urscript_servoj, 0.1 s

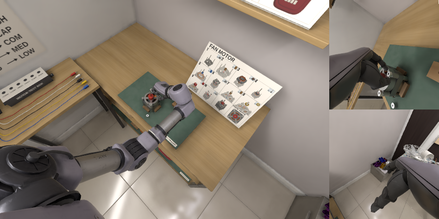R joints -3 7 135 -21 -100 67, 403 -362 247, 31 13 -94, 38 -92 0, 96, tips 15 -12 123, 26 105 124, 5 106 125, -16 106 122, -40 102 103. L joints 23 -4 69 -52 -90 60, 516 374 113, -27 26 -93, -42 -90 -13, 10, tips 15 -29 124, 22 -64 126, 5 -44 74, -11 -40 66, -27 -38 60. Torso joints 480. Base. Head 43 63. Camera 206 43 834, 33 31 -89, 68 -73 0
servoj([-0.0516, 0.1218, 2.3492, -0.3717, -1.7478, 1.1621]) # right
rq_move(0) # right
set_thumb([0.015, -0.012, 0.123]) # right
set_index([0.026, 0.105, 0.124]) # right
set_middle([0.005, 0.106, 0.125]) # right
set_ring([-0.016, 0.106, 0.122]) # right
set_little([-0.040, 0.102, 0.103]) # right
servoj([0.4030, -0.0613, 1.1990, -0.9043, -1.5743, 1.0422]) # left
rq_move(227) # left
set_thumb([0.015, -0.029, 0.124]) # left
set_index([0.022, -0.064, 0.126]) # left
set_middle([0.005, -0.044, 0.074]) # left
set_ring([-0.011, -0.040, 0.066]) # left
set_little([-0.027, -0.038, 0.060]) # left
set_torso([0.480])
set_base([0.000, 0.000, 0.0000])
set_head([0.7542, 1.1012])

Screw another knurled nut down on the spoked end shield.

servoj([0.4047, -0.0613, 1.1715, -0.9042, -1.5577, 1.0617]) # left
rq_move(228) # left
set_middle([0.005, -0.044, 0.073]) # left
set_ring([-0.012, -0.041, 0.066]) # left
set_base([0.000, 0.000, 0.0002])
